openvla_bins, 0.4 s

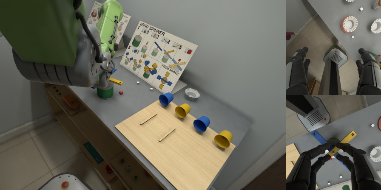R -189 -113 769, -27 79 55, -40 -61 68, 14, tips 18 -16 146, 18 15 147, -18 15 146, -18 -15 146. L -464 -276 773, -12 77 63, 99 4 14, 126, tips 18 74 147, 18 -74 147, -18 -74 147, -18 74 147. Base. Camera 568, 12 -76 -63

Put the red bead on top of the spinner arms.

142 122 127 142 60 67 58 128 127 128 128 129 128 128 130 128 128 126 128 128 128 128 128 128 128 255 128 128 128 128 128 128 128 128 128 128 128 128 128 128 128
